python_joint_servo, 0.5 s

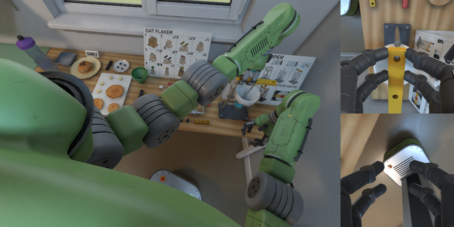R joints 4 -19 86 35 128 146 -116, 461 -197 914, -17 12 -98, -58 -82 0, 33, tips 19 -25 147, 18 24 147, -18 24 147, -18 -25 147. L joints -25 57 27 24 129 136 -6, 643 -58 1050, 0 0 -100, 94 35 0, 18, tips 18 16 146, 18 -18 146, -18 -18 146, -18 16 146. Torso joints 739. Base. Head 27 62. Camera 92 28 1566, 41 22 -88, 46 -89 0
right.servo_j([0.069, -0.327, 1.497, 0.612, 2.231, 2.555, -2.018])
right.gripper.move(0.033)
right.move_thumb(0.019, -0.025, 0.147)
right.move_index(0.018, 0.024, 0.147)
right.move_middle(-0.018, 0.024, 0.147)
right.move_ring(-0.018, -0.025, 0.147)
left.servo_j([-0.428, 0.987, 0.470, 0.411, 2.251, 2.367, -0.107])
left.gripper.move(0.018)
left.move_thumb(0.018, 0.016, 0.146)
left.move_index(0.018, -0.018, 0.146)
left.move_middle(-0.018, -0.018, 0.146)
left.move_ring(-0.018, 0.016, 0.146)
torso.move(0.739)
base.move(0.000, 0.000, 0.000)
head.move(0.475, 1.082)

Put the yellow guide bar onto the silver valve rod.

right.move_middle(-0.018, 0.025, 0.147)
left.servo_j([-0.427, 0.960, 0.460, 0.441, 2.271, 2.345, -0.083])
left.gripper.move(0.003)
left.move_thumb(0.018, 0.001, 0.139)
left.move_index(0.018, 0.005, 0.136)
left.move_middle(-0.018, 0.005, 0.136)
left.move_ring(-0.018, -0.005, 0.137)
